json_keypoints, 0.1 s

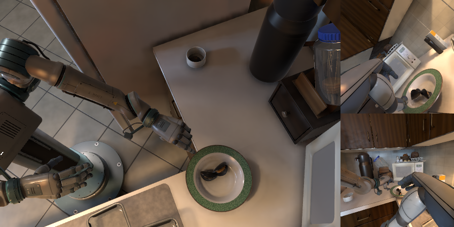R 455 37 1185, 7 77 -63, 94 16 31, 93, tips 15 -10 122, 21 103 119, 4 105 123, -13 105 119, -28 101 98. L 704 248 1069, 62 2 -79, -78 15 -61, 28, tips 15 -15 122, 15 -80 123, 7 -36 86, -9 -31 79, -18 -32 70. Camera 830 41 1889, -25 33 -91, 88 46 -8
{"right": {"points": [446.5, -55.9, 1260.7, 402.0, 27.5, 1167.7, 508.1, 46.1, 1202.3], "thumb": [14.8, -9.7, 122.0], "index": [21.3, 103.4, 119.1], "middle": [3.9, 105.1, 122.9], "ring": [-12.6, 105.4, 119.5], "little": [-28.4, 101.5, 98.4]}, "left": {"points": [629.8, 245.5, 1163.5, 685.3, 251.3, 1054.7, 722.7, 244.2, 1083.9], "thumb": [14.8, -15.1, 121.7], "index": [15.0, -80.0, 122.6], "middle": [6.7, -36.2, 86.4], "ring": [-8.6, -31.3, 78.5], "little": [-17.9, -32.4, 69.9]}}

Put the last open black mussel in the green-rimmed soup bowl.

{"done": true}
